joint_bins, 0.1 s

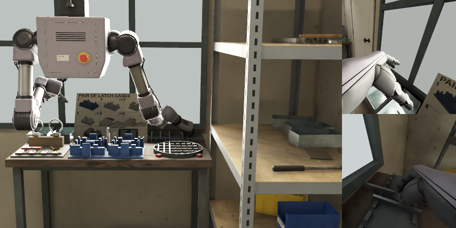R joints 11 17 61 -34 -46 120, 544 -529 29, 55 -5 -84, 1 -100 6, 0, tips 15 39 123, 21 54 125, 5 53 125, -11 41 59, -27 38 55. L joints -19 -1 140 157 55 -105, 450 199 256, 75 -25 -61, -46 -86 -22, 96, tips 15 12 123, 26 -105 124, 5 -106 125, -16 -106 122, -40 -102 103. Torso joints 543. Base. Camera -1845 -381 589, 98 -2 -18, -2 -100 1

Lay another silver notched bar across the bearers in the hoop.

124 129 133 129 127 128 0 128 128 128 128 128 128 128 128 128 128 128 127 128 129 127 128 128 128 128 128 128 255 128 128 128 128 128 128 128 128 128 128 128 128 128 128 128 128 128 128 128
